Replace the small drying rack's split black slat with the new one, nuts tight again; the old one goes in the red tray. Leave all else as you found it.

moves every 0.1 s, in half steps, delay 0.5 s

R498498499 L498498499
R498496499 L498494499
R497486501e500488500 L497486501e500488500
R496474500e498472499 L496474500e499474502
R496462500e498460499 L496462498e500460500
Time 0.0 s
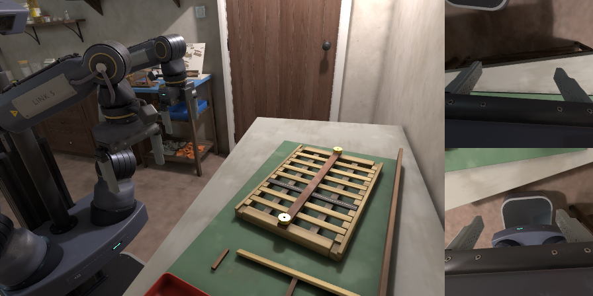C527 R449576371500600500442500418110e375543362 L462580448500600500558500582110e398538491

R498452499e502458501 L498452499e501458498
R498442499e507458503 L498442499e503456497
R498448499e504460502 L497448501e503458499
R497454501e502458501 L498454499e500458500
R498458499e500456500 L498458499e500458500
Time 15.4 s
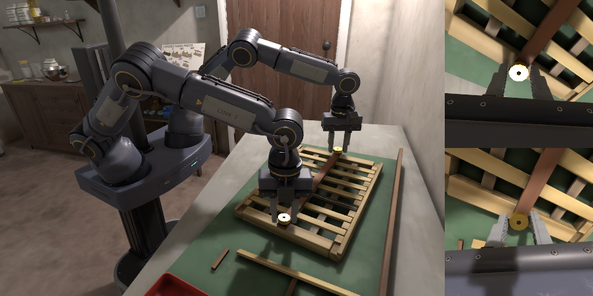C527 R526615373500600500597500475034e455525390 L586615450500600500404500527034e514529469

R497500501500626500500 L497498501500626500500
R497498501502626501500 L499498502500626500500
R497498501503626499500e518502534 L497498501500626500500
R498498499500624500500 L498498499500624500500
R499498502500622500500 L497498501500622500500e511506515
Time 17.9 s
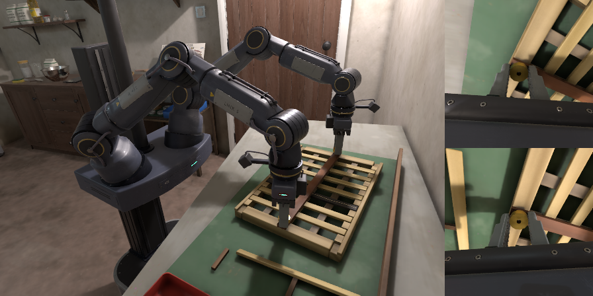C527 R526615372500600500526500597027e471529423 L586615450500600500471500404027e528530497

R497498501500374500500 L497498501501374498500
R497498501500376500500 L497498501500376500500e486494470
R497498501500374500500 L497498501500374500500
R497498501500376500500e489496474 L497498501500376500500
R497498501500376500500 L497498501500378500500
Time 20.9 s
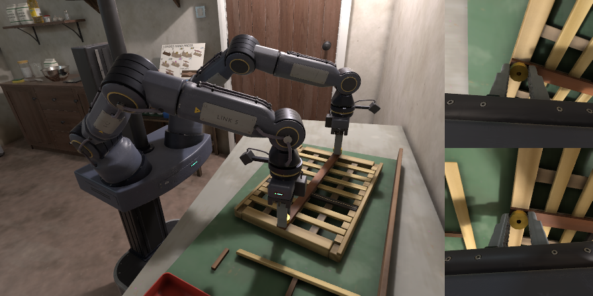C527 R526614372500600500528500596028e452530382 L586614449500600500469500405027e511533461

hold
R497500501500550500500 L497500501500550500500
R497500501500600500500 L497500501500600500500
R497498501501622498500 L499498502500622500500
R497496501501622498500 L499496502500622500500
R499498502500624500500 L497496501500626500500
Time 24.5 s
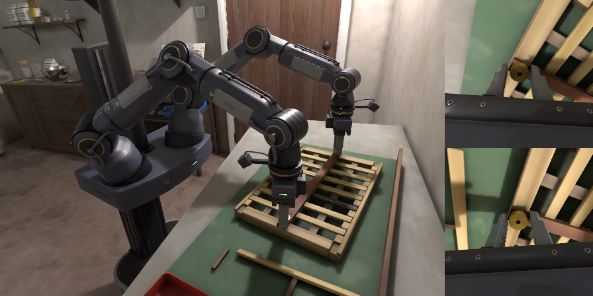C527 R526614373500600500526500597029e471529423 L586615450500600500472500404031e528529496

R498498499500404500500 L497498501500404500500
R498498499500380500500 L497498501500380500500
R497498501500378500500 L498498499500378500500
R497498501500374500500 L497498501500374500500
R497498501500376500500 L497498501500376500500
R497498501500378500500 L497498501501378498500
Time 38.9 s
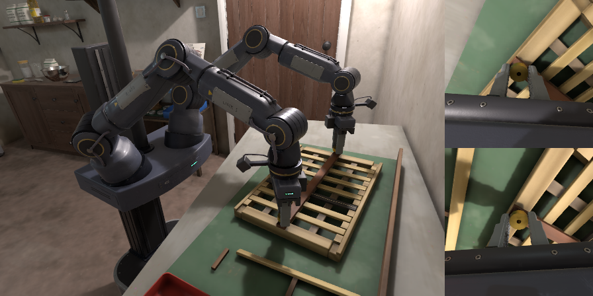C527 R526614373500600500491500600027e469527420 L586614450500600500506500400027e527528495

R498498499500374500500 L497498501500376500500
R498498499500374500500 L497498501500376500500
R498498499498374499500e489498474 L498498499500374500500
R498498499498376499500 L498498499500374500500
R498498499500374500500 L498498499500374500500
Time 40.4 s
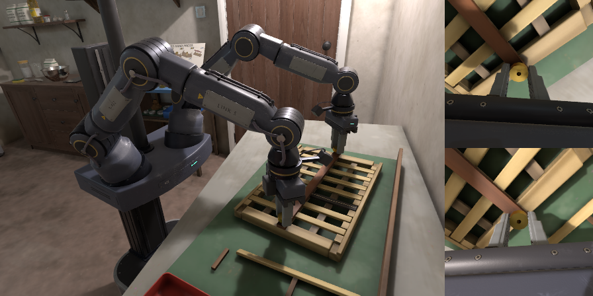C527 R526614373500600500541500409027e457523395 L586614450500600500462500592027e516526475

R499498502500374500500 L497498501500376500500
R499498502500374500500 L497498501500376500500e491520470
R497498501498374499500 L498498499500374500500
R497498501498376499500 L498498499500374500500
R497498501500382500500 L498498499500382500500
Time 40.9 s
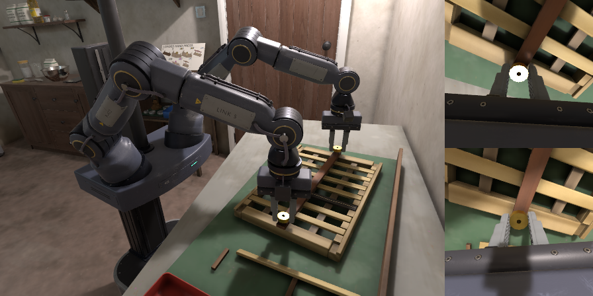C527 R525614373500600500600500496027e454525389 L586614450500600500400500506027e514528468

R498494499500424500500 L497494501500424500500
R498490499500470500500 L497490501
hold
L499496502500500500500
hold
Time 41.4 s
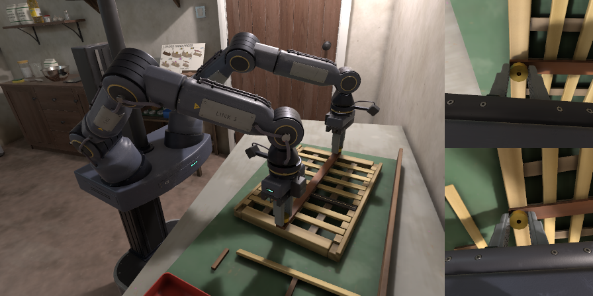C527 R525614373500600500547500588027e452528383 L585614449500600500451500413027e511532462

hold
R489492491 L502490505
R474486480e477496482 L510486513
R440488473e448482469 L526488531
R405494477e424466470 L542496546
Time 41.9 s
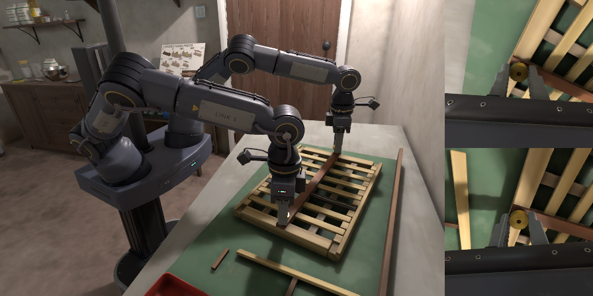C527 R525613372500600500525500597027e451529382 L586613450500600500472500404027e511532462

R385496506e409448484 L545510547
R381500535 L538524540
R405520540 L520540524
R437542530 L507550509
R470554514 L500544500
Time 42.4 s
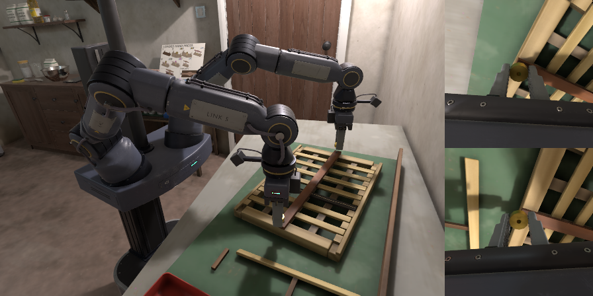C527 R520611369500600500526500597027e445526379 L588611452500600500472500404027e513533464

R490554504 L497532501
R497540501 L497518501
R499520502500500500513 L497508501501500498513
hold
hold
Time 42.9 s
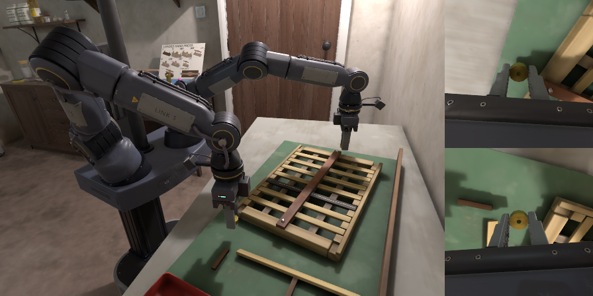C527 R495615374501600500525500597027e427516377 L596619460499600500472500404027e521540468

hold
hold
hold
R500496500 L499496502
R500484500 L499480502
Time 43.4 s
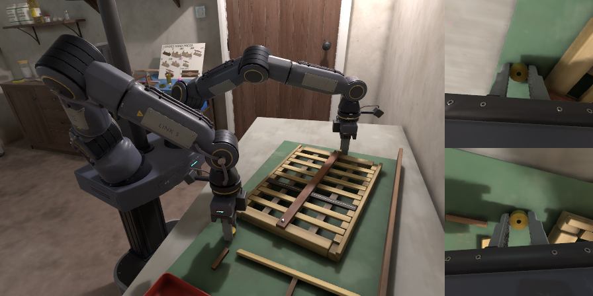C527 R494624374500600500526500597028e430519375 L596624460500600501472501404037e521541467

R497464501 L496458498500502500496
R499436502498506499500 L488428488498512499500
R502418501498518499520 L474412474500530500500
R507432503500552500500 L451432442500568500500e458460482
R514458504502588501500 L424466412500602500500e444462468
R516480503502606501500 L413488398501616503500e442468467
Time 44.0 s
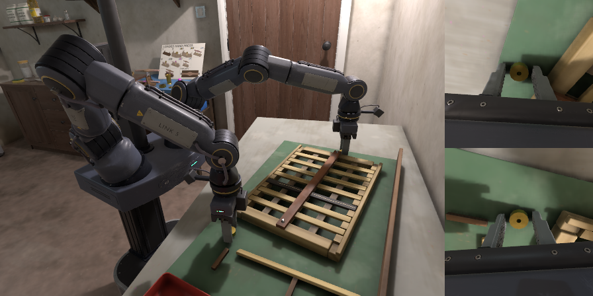C527 R494622374500600500526500597040e429517376 L596621460500600501471501404040e521540468

R517486505500610500500 L412486396502618501500e446470473
R517488507500612500500 L411488397500620500500e451476477
R517488507500612500500 L411488397500620500500
R518488503500612500500 L417488404500614500500
R517488505500612500500 L424490412499604502500
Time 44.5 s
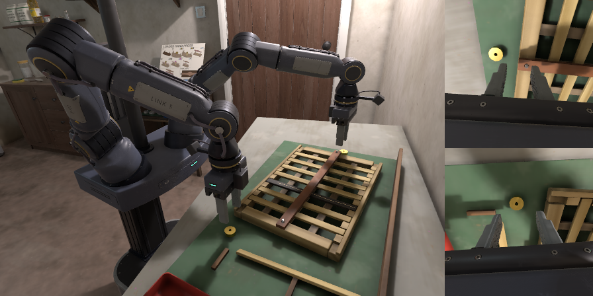C527 R495608375500600500558500581059e426512381 L587607449500600500432500427036e512530464

R519488506500612500500 L443492435499578502500
R519486506500614500500 L463494458500550500500
R519486506500614500500 L482496481500524500500
R517488507500614500500
R517488507500612500500
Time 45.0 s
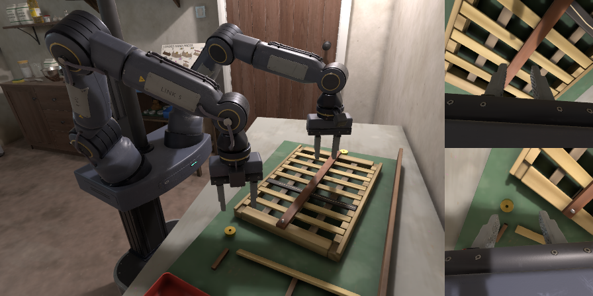C527 R500605376500600500600500494060e432509388 L564604421501600500403500525036e498523459

R517488505500612500500
R519488506501612498500
R517488505501608498500
R516488504500594500500
R511492505500572500500
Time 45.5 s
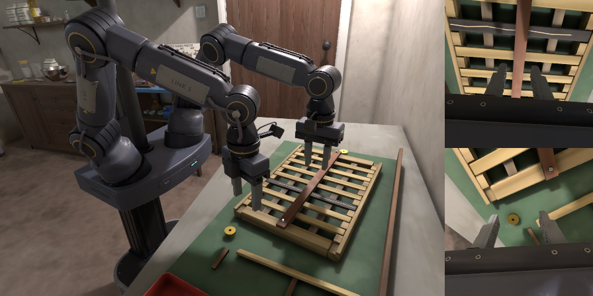C527 R505602377500600500547500412060e437508395 L556603411500600501421500562036e495523457

R505496504500540500500
R501496503500516500500
hold
hold
L497520501
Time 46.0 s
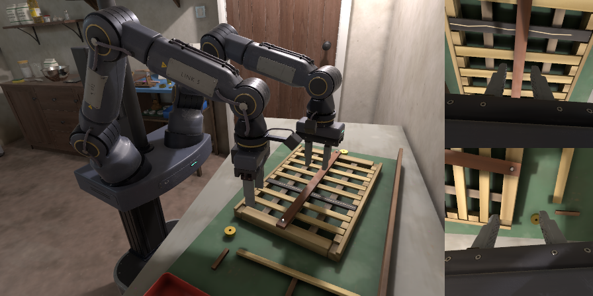C527 R510599378500600500454500411060e443507403 L556603411500600500421500562036e496523457

L496542500
R498500499 L495560502
L497560501
L497544501
L497520501498500499473
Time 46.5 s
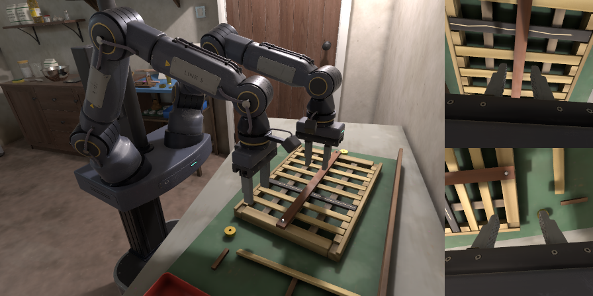C527 R511598378500600500438500421060e444507404 L556603411500600500421500561036e496523457

L499504502
L499500502
hold
R499498502
hold
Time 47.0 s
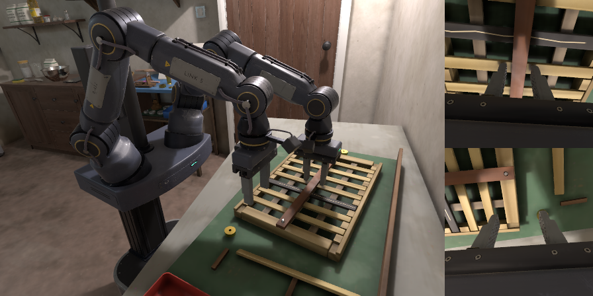C527 R511599378500600500439500421060e444507404 L555617411500600501421500561036e497528454

L497498501
L497488501
L497476501
L499464502
L505460509
L528468538
R498498504500500500474 L554478568
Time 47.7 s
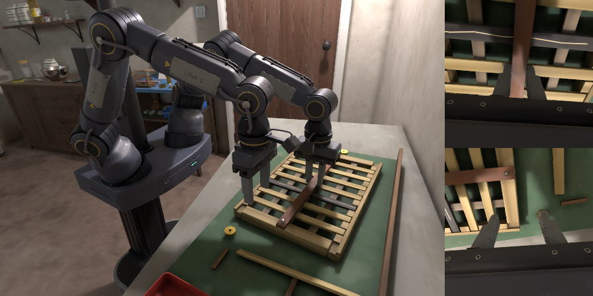C527 R511598378500600500439500421060e444507404 L555617411500600500421500561021e497527454

R507502514 L570484592e539494536
R518504529e519506517 L578486602
R534510553e531512528 L581486606
R549516575 L579484605
R559520592 L578486602
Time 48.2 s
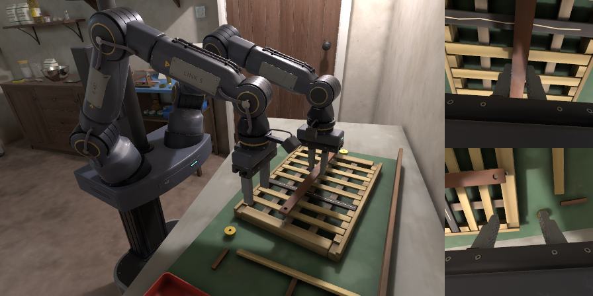C527 R511598378500600500439500421060e444507404 L561609418500600500421500562021e499523459

R565520599 L572486593
R563520594 L553490570
R556518584 L532492544
R540514565 L515494521
R523508538
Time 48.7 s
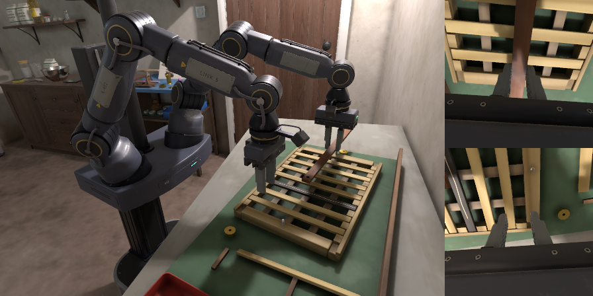C527 R519601390500600500439500421034e449509409 L580606442500600500421500561021e508523469

R510502517
hold
hold
hold
hold
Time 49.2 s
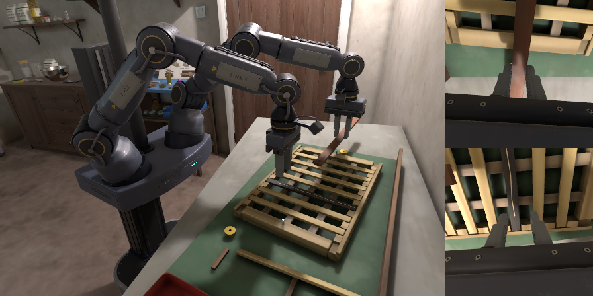C527 R534606412500600500439500421034e461517421 L590604456500600500421500561021e517525476

hold
R496500498 L496498498
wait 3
R498516499
R496538498
R496556498
R496556498
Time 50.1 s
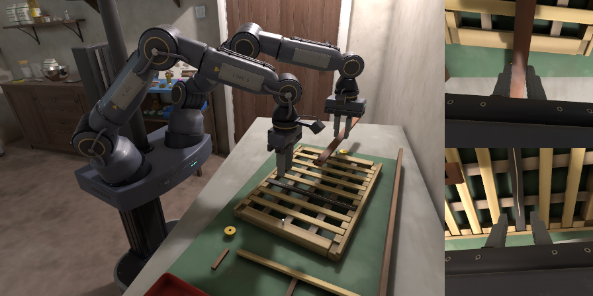C527 R534606412500600500439500421034e462518421 L590604455500600500421500561021e516525476

R498542499
R497518501500500500475
R497506501
hold
hold
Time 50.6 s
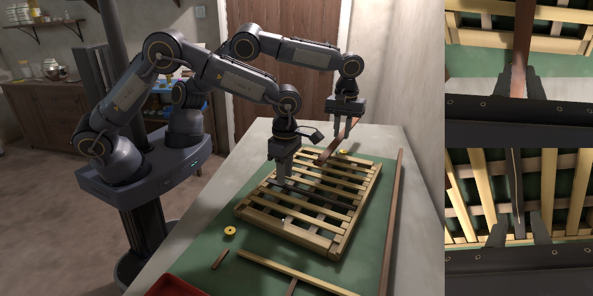C527 R534617412500600500439500421034e465521420 L590604455500600500421500561021e516525476

hold
hold
hold
hold
R498496499
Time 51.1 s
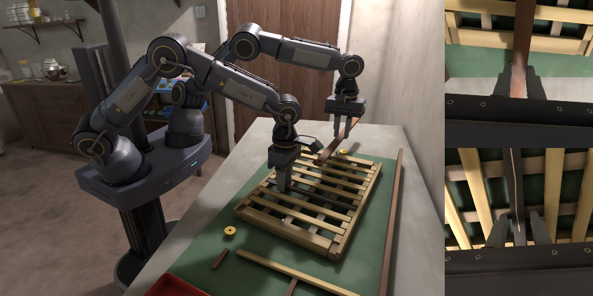C527 R534619412500600500439500421024e466522420 L590604455500600500421500561021e516525476

R498486499
R496474498
R486458487
R472452469
R449464435
R427484404500498500500
R416498391
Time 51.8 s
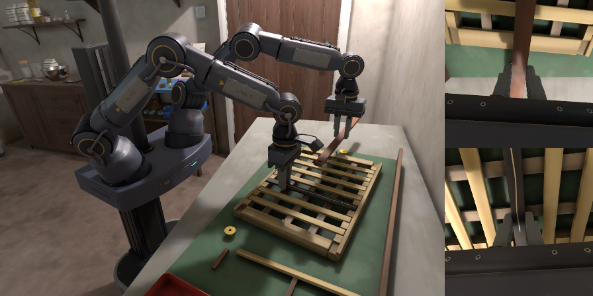C527 R534618412500600500439500421019e465522420 L590604455500600500421500561021e516525476

R415500388500498500500
R417500393500498500500
R415498393500498500500
R414498390
R416498391498498499500
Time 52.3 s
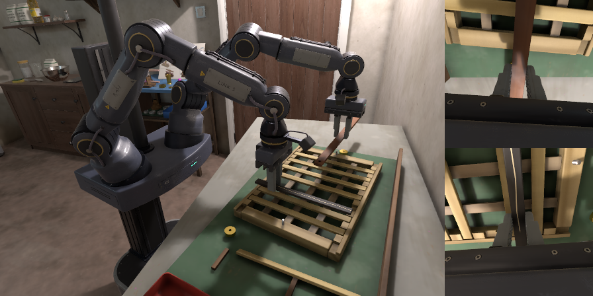C527 R523610397500600500439500420019e457514414 L590604455500600500421500561021e516525476

R417500393
R417498393500498500500
R418498392499498502500
R418498392499498502500
R420500397500498500500
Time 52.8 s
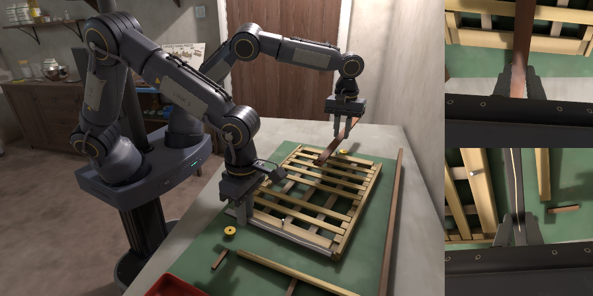C527 R501610368500600500441501419019e443509399 L590604455500600500421500561021e516525476

R424498403498498499500
R442498426e487514473
R463498454
R483498480
R493498495
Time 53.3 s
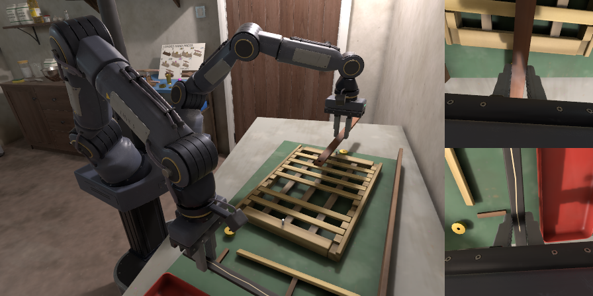C527 R478611337500600501443501418019e430511384 L590604455500600500421500561021e516525476

hold
hold
hold
hold
R501498503
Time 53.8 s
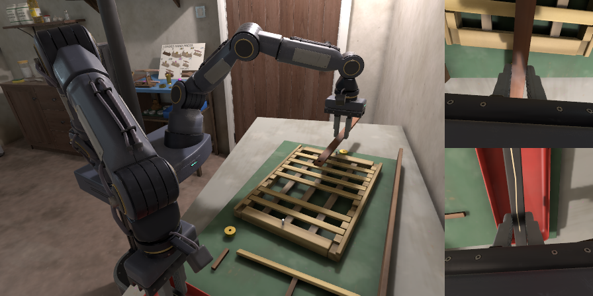C527 R469610325500600500443500418019e428513380 L590604455500600500421500561021e517525476

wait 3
R499518502
R499538502
R499552502
R499554502
R499538502
R499520502500498500510
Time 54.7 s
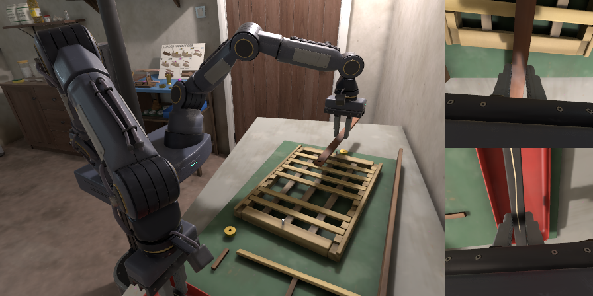C527 R470610325500600500443500418019e428513380 L590604455500600500421500561021e516525476

hold
R499500502
hold
hold
hold
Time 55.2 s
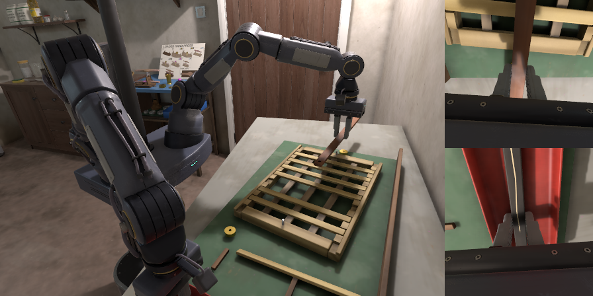C527 R470622325500600500443500418019e431518377 L590604455500600500421500561021e516525476

R499496502
R499482502
R501464503
R512440512
R529428525
R561444545500496500500
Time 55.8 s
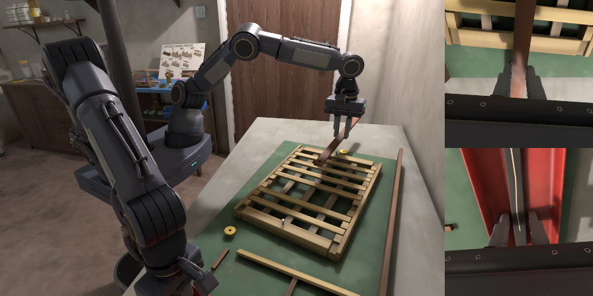C527 R470623325500600500444500417029e431518377 L590604455500600500421500561021e516525476

R588474565500494500500
R603494576500494500500
R604496578500496500500
R599494574500496500500
R589494568501494498500
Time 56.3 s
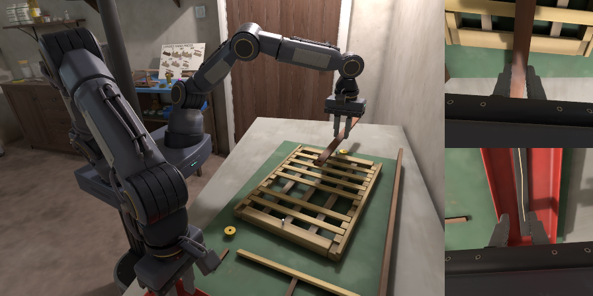C527 R473612328500600500444500417029e430514381 L590604455500600500421500561021e516525476

R564496549
R541498532
R519498517
hold
hold
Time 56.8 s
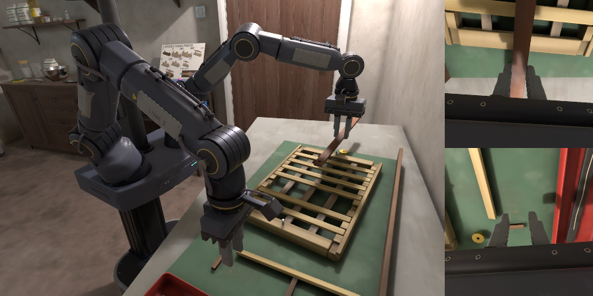C527 R498609346500600500447500415029e441514388 L590604455500600500421500561021e516525476

hold
hold
hold
R496498498
hold
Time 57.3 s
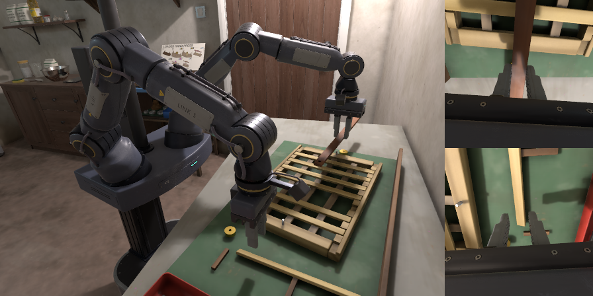C527 R508608353501600500449500414029e447516391 L590604455500600500421500561021e516525476

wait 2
R503512497500498500500
R509528495
R506546496
R503554499
R499552502
R499546502
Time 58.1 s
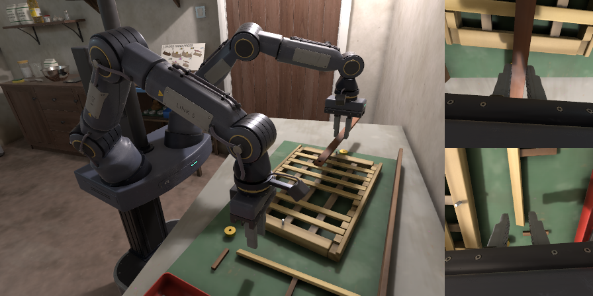C527 R508608353501600500449500414029e447517391 L590604455500600500421500561021e516525476

R497530501
R498516504500502500500
R503502508500504500500
R505500513500506500500
R506498516500508500500
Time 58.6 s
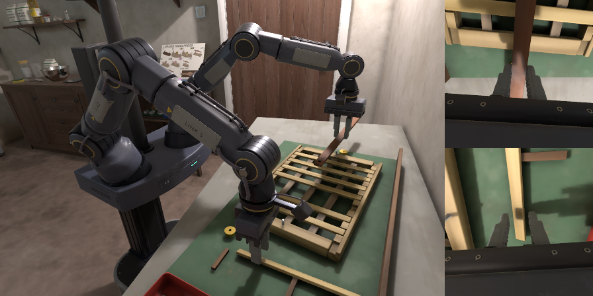C527 R509620352500600500450500413029e451522389 L590604455500600500421500561021e516525476

R505498513500508500500
R500498504
R495500496
hold
hold
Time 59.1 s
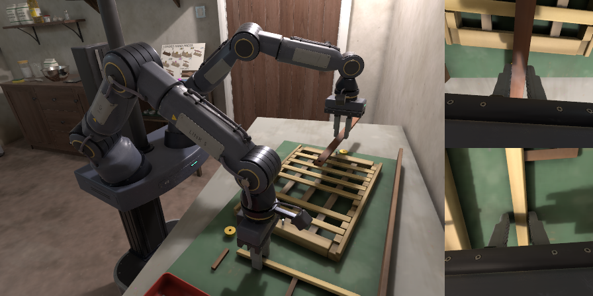C527 R510624354500600500447500415029e453524389 L590604455500600500421500561021e516525476

hold
hold
R497498501500500500480
hold
hold
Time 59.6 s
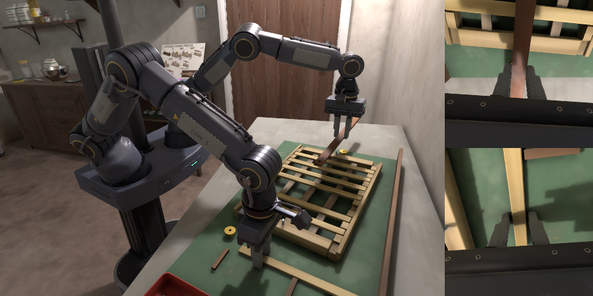C527 R510624354500600500445500417029e453524389 L590604455500600500421500561021e516525476

hold
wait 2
R498496499
R498482499
R499464502
R499440502
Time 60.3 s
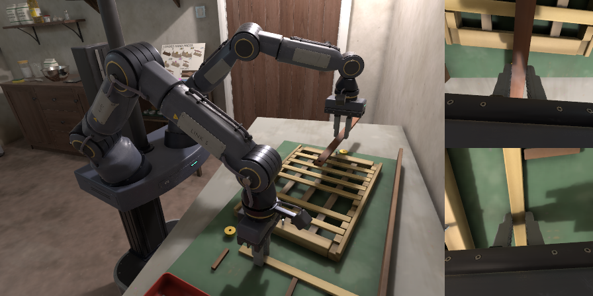C527 R510624354500600500445500417019e453524389 L590604455500600500421500561021e516525476

R502426510
R518442545500502500500
R539472584500504500500
R551492606500504500500
R554498614500504500500
R554500618500504500500e538504564
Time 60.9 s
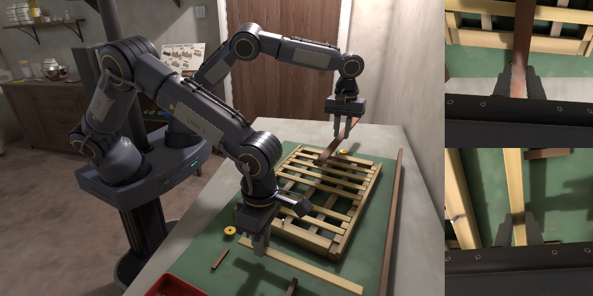C527 R510615355500600500445500417019e451521390 L590604455500600500421500561021e516525476

R554498618500504500500
R553498616500504500500
R553500611501504498500
R548504598501504498500
R538510581
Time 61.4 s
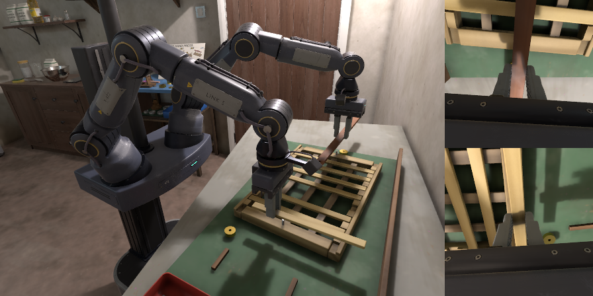C527 R521610378500600500442500419019e454517401 L590604455500600500421500561021e516525476

R520520550
R507528520
R499520502
hold
hold
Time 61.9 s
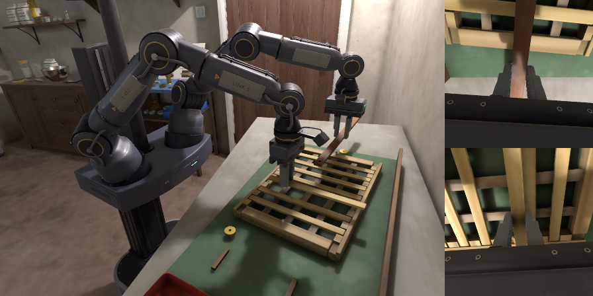C527 R535611406500600500439500421019e463520417 L590604455500600500421500561021e516525476

hold
hold
R490502504497500497500
R483504510495500496500
R482508512495500496500
R488510508
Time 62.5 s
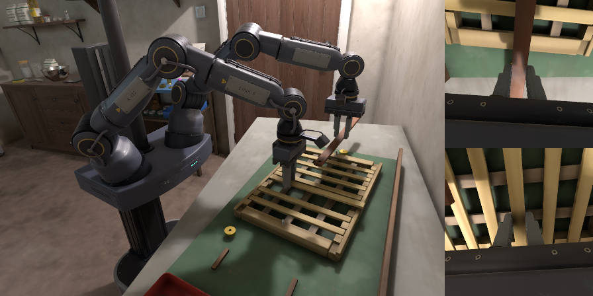C527 R537615410500600500439500421019e466523420 L590604455500600500421500561021e516525476

R493510501
R496508500501500498500
R495506502
R494502504
R495500502501500503500
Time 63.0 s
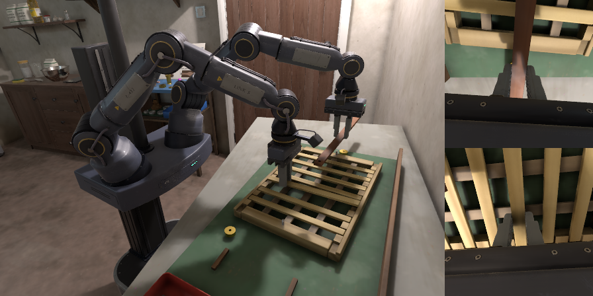C527 R534617412503600497439500421019e464520422 L590604455500600500421500561021e516525476

R496502500
R497504501503500503500
R497502501503500503500
hold
hold
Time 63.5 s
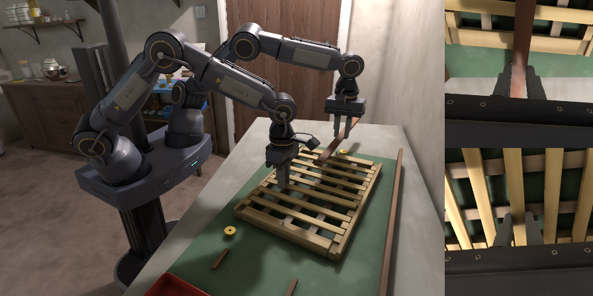C527 R534619413503600498439500421019e464520422 L590604455500600500421500561021e516525476

R497500501500500500500
hold
R497500501500500500511
hold
hold
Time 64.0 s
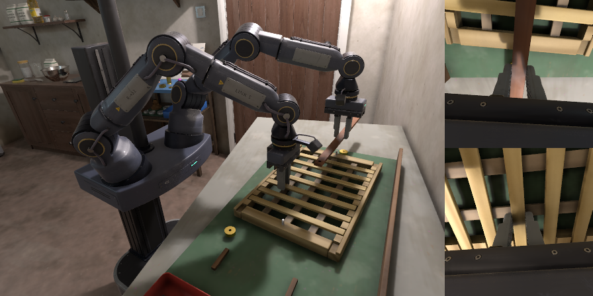C527 R534619413500600500439500421019e465522421 L590604455500600500421500561021e516525476

hold
R498496499
R496484498
R497466497500500500530
R491440490
R482422475 L496498498
R462432447 L486498487
